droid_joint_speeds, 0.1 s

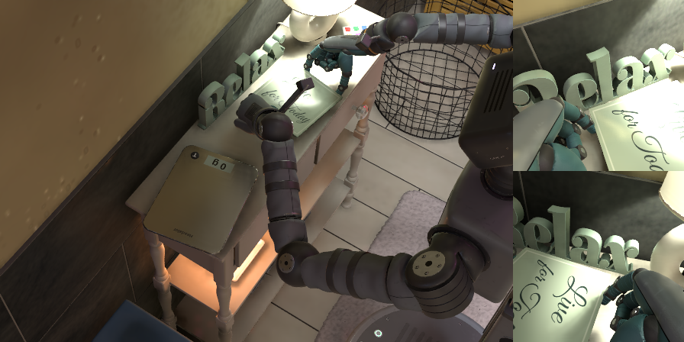R joints 53 70 -60 104 -112 44 -126, 493 -226 42, 7 46 -89, 98 -18 -1, 51, tips 13 2 124, 14 92 125, 6 44 74, -10 40 67, -21 39 60. L joints 56 10 -52 80 42 -65 51, 532 -76 41, -8 -46 -88, -99 17 1, 51, tips 13 -2 124, 14 -92 126, 6 -44 74, -10 -41 67, -21 -39 60. Torso joints 611. Camera -15 859 1485, 29 -47 -84, -84 -55 2

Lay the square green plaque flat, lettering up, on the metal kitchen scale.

[0.06, 0.00, 0.04, 0.04, 0.02, 0.10, 0.02, 0.47, 0.000, 0.000, 0.000, 0.000, 0.000, 0.000, 0.000, 0.000, 0.000, 0.000, 0.000, 0.000, 0.000, 0.000, 0.000, 0.05, 0.01, 0.03, 0.05, 0.03, -0.09, 0.02, 0.46, 0.000, 0.000, 0.000, 0.000, 0.000, 0.000, 0.000, 0.000, 0.000, 0.000, 0.000, 0.000, 0.000, 0.000, 0.000, 0.000]
